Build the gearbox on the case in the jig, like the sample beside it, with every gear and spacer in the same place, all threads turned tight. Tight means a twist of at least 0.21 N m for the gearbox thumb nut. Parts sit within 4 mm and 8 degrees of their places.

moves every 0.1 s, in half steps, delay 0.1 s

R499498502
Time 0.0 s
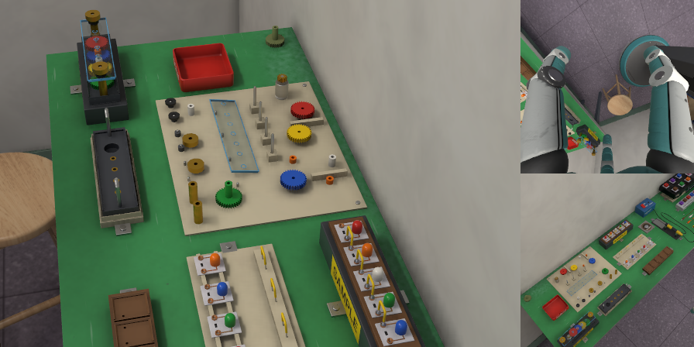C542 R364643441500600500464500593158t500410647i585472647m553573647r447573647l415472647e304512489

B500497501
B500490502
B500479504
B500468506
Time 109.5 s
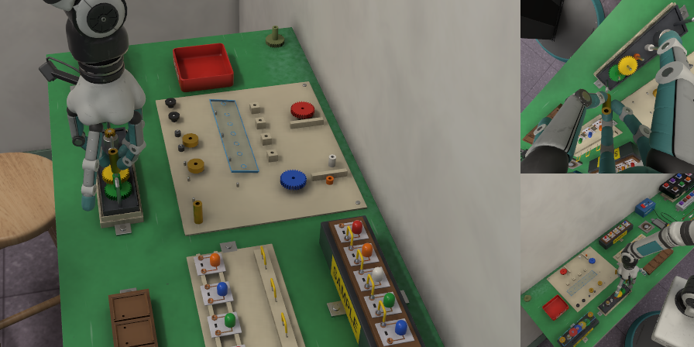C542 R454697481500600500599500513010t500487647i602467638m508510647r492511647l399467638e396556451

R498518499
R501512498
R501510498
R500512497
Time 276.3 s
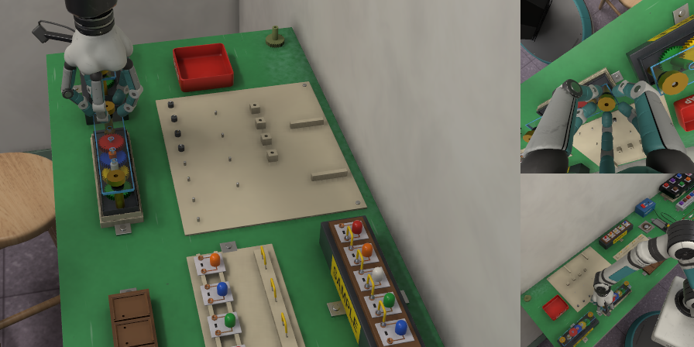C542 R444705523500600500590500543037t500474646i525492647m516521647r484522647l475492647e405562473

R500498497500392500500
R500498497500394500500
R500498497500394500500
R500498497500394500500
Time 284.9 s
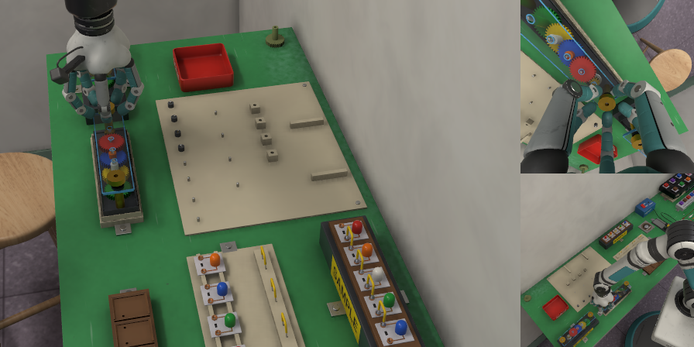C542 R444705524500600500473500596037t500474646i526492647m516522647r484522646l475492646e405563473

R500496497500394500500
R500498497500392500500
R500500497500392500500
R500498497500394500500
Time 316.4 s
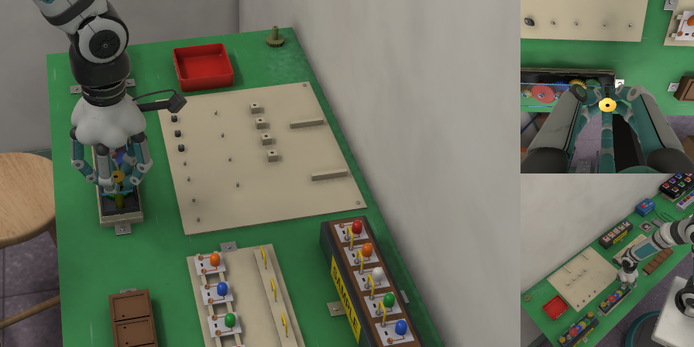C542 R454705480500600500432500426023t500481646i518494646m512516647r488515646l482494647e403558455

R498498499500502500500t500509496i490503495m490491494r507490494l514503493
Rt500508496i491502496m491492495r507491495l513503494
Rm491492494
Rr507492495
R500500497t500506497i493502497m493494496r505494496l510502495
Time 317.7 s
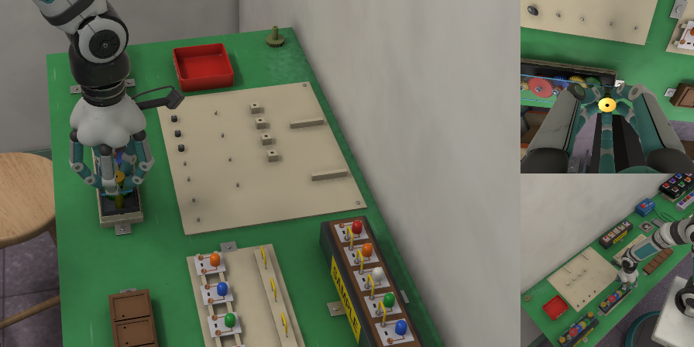C542 R454705480500600500451500413030t500477647i522494647m514519647r486518647l479493647e403558455

R498498499501394498500i503499500r499502500l497499500
R500498497500394500500
R500498497500394500500
R501498498500394500500
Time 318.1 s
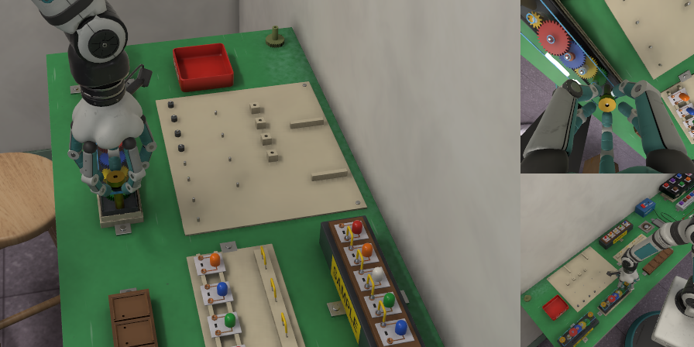C542 R454705480500600500527500404038t500473647i526492647m516522647r484521647l474492647e403558455

R498500499500392500500
R498500499500392500500
R500498497500394500500
R501498498500394500500
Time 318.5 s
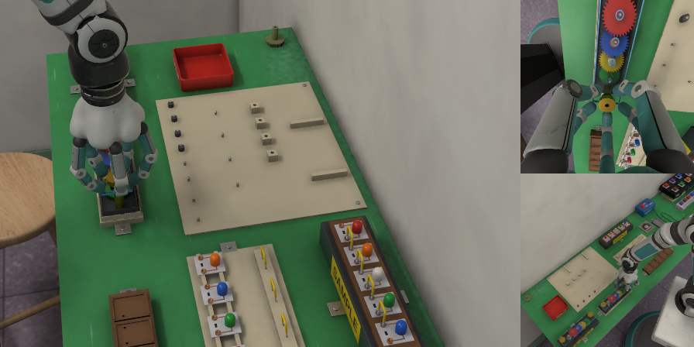C542 R454705480500600500588500453038t500473647i526492647m516522647r484521647l475492647e403558455

R501500498500394500500
R498500499500394500500
R498498499500392500500
R498498499500392500500
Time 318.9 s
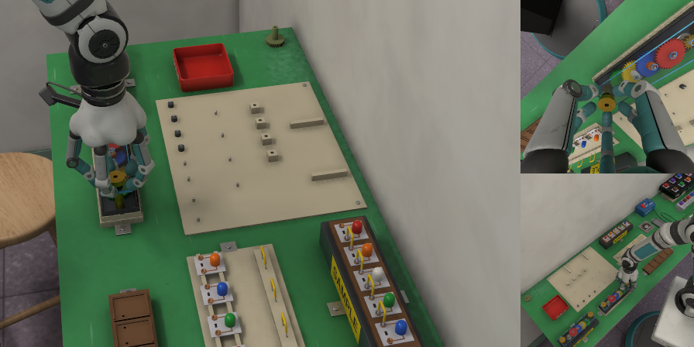C542 R454705480500600500595500530038t500473647i526492647m516522647r484521647l475492647e403558455

R500498497500394500500
R500500497500394500500
R500500497500394500500
R500498500500394500500
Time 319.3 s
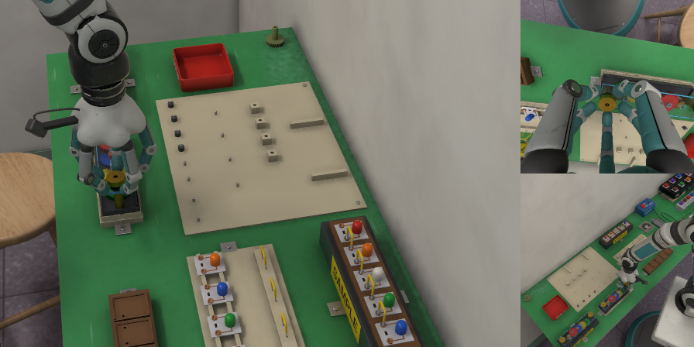C542 R454705480500600500545500589038t500473647i526492647m516522647r484521647l475492647e403558455

R500498500500392500500
R500498497500392500500
R500500497500394500500
R500500497500394500500
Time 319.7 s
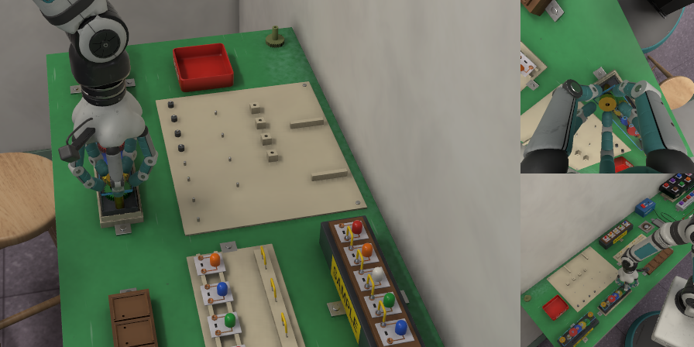C542 R454705480500600500467500594038t500473647i526492647m516522647r484521647l475492647e403558455

R498498499500394500500
R498498499501394498500
R498498499501392498500
R500500497500396500500
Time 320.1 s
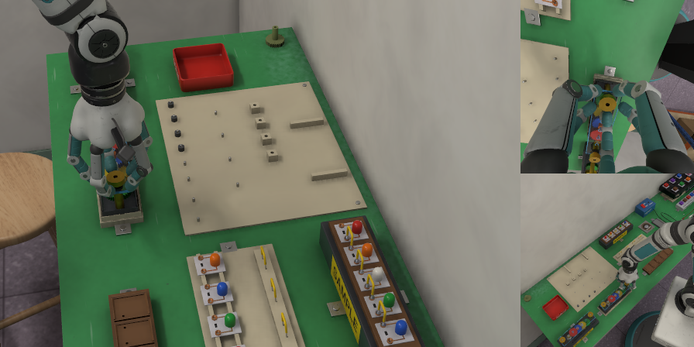C542 R454705480500600500406500533038t500473647i526492647m516522647r484521647l475492647e403558455

R500500497500412500500
R501498498500432500500
R500498497500462500500
hold
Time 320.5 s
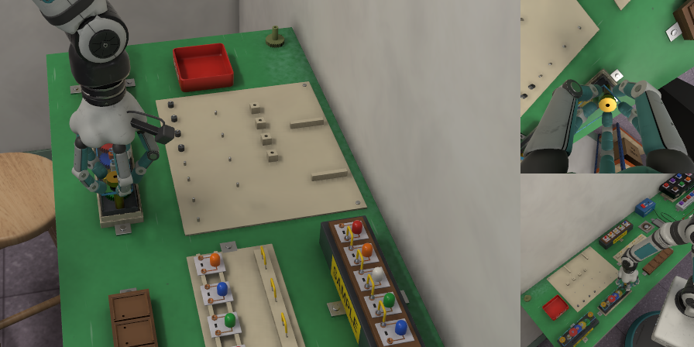C542 R454705480500600500401500484038t500473647i526492647m516522647r484521647l475492647e403558455

hold
hold
Rt500505500i497501500m497496500r503497500l505502500
Rt500506500i495501500m496495500r503496500l506502500
R500498500500502500500t500506499m496495499r503495499l506502499
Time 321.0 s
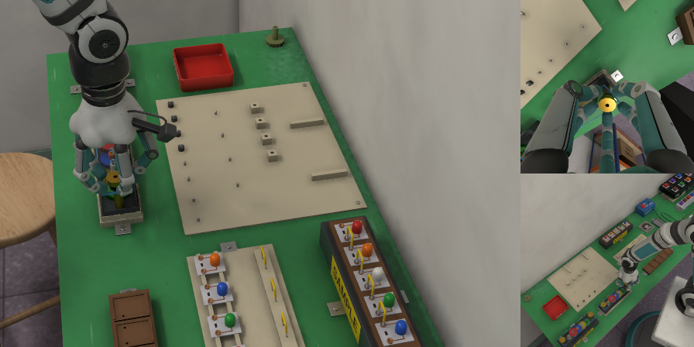C542 R454705480500600500402500482033t500476647i524492647m514520647r486520647l477492647e403558455

Rt500506499i495501500m496494499r503495499l507502499
R498500499500502500500t500505500i495502500m499499500r503496500
R500500497500506500500t500499500i495502500m499499499r500501500l501500500
R500500497500528500500t500502499i498501499m497496498r501498499l503501499
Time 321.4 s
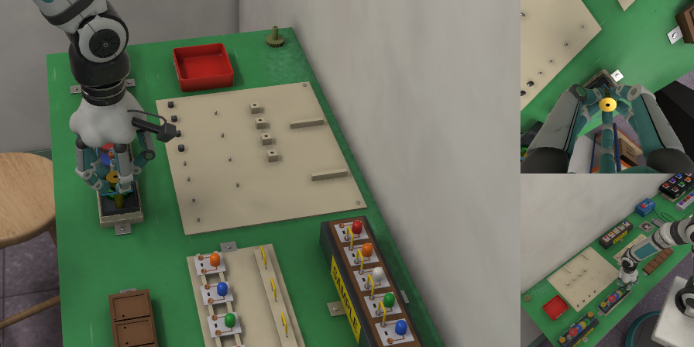C542 R454705480500600500401500484025t500480647i520493647m513517648r488516647l481494647e403558455

R500500497500554500500t500506497i493502496m494491496r505493496l509503496
R498500499500578500500t500510495i489504493m491487493r508488493l515504492
R498500499500596500500t500512494i486506492m489486491r509486491l518505490
R500498497500606500500l517504490
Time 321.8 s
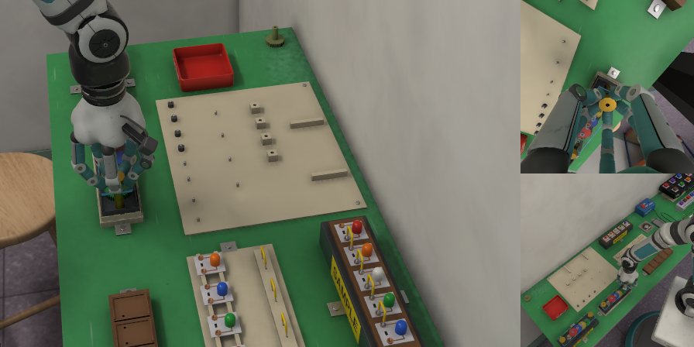C542 R454705480500600500404500529023t500481647i518493646m512516647r489516646l482495647e403558455

R500498497500608500500r508487492
R498498499500606500500l517503491
R498498499500606500500
R498498499500606500500
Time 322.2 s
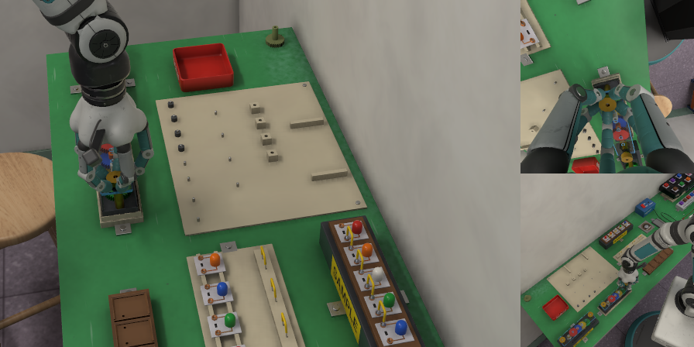C542 R454705480500600500454500589022t500481647i518493646m512516647r489515646l482495647e403558455

R500498500500608500500
R500498500500608500500
R498498499501606498500
R500498497501606498500
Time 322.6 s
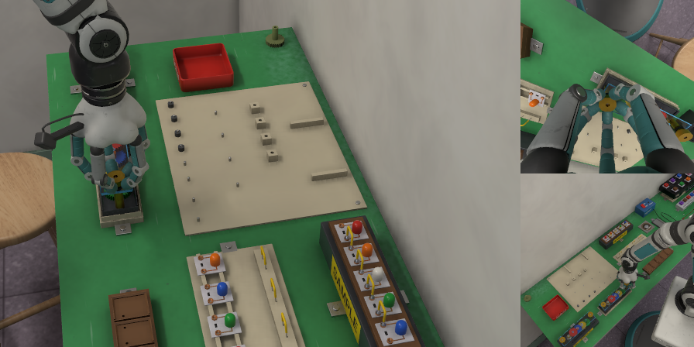C542 R454705480500600500532500595022t500481647i518493646m512516647r489515646l482495647e404558455

R500498497500606500500
R501500498502608501500
R500500500502608501500i487507492m489487491r507487492l517502491
R500498500500606500500
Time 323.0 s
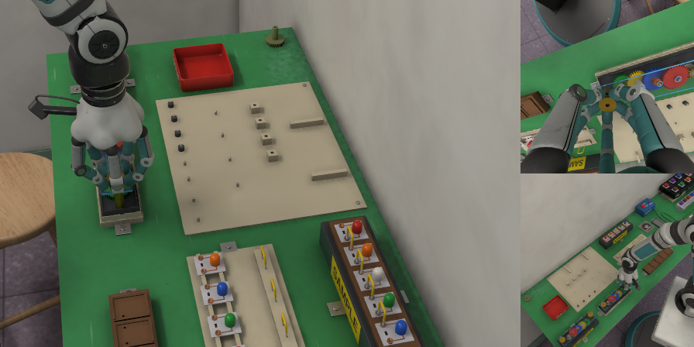C542 R454705480500600500590500543022t500481647i518493646m512516647r489515646l482495647e404558455

R501498498500606500500
R500498497500606500500
R500500497500608500500
R500500497500608500500
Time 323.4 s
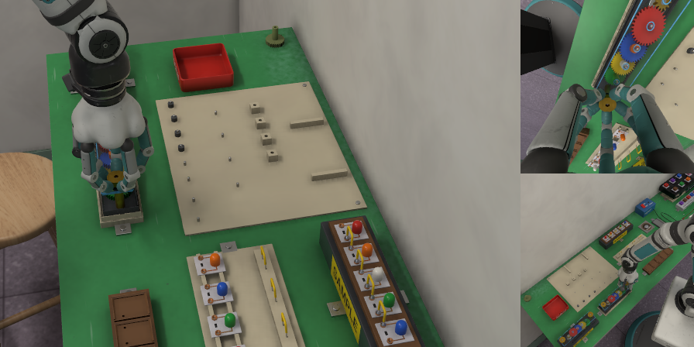C542 R454705480500600500590500456022t500481647i518494646m511516647r488515646l482494647e404558455

R500498497500606500500
R500498497500606500500
R500500497500606500500
R498500499501608498500
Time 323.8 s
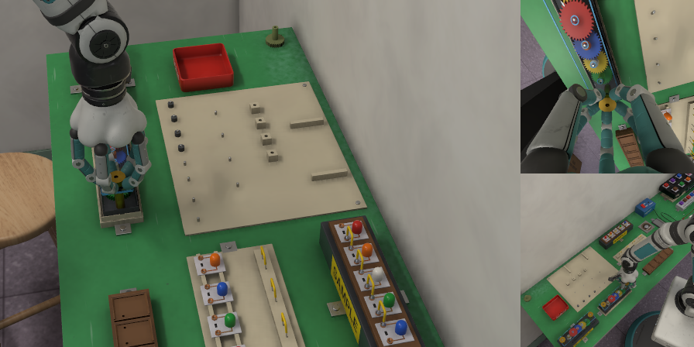C542 R454705480500600500541500409022t500481647i518494646m511516647r488515646l482494647e404558455

R498498499501608498500
R500498497500606500500
R500500497500604500500m491486491
R500500497500588500500
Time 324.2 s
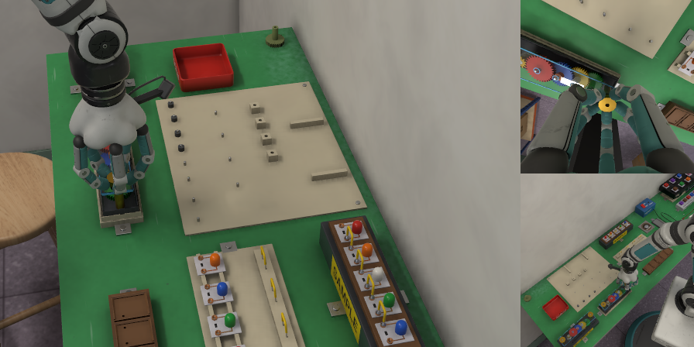C542 R454705480500600500463500407022t500481647i518494646m511516647r488515646l482494647e404558455

R500498497500568500500
R498498499500538500500i487506493m491487492r509489493
hold
R500498497500502500500
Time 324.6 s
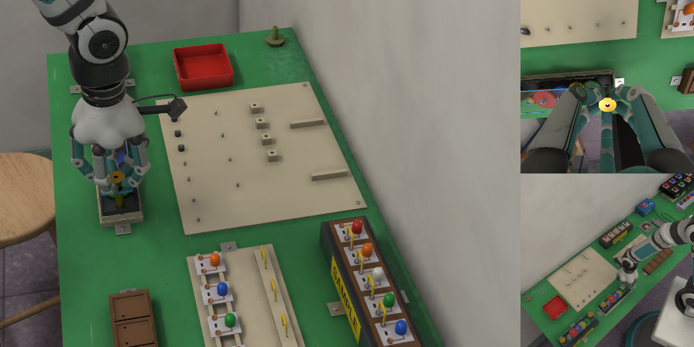C542 R454705480500600500428500430022t500481647i518494646m511516647r489515646l482494647e404558455

hold
Rt500509496i490504495m493490494r506491495l513503493
R501500498500498500500t500503499i497502498m497496498r502497498l505501498
Rt500499500i501500500m500501500r500501500l500499500
R498498499500498500500l500499500
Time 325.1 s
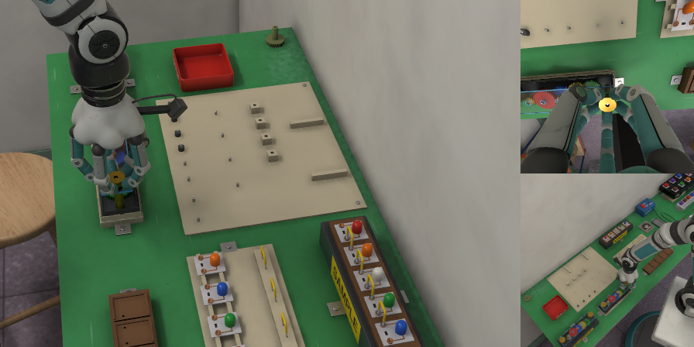C542 R454705480500600500429500430024t500481647i519494646m512517647r488516647l481494647e404558455

R498500499500494500500t500499500i501500500m501500500r500500499l500499500
R500500497500472500500t500499500m501500500r500500499l499500500
R500500497500448500500t500497499i503499499m502502499r498502499l497499499
R500498497500422500500t500494499i506498500m504505499r496506500l493498499
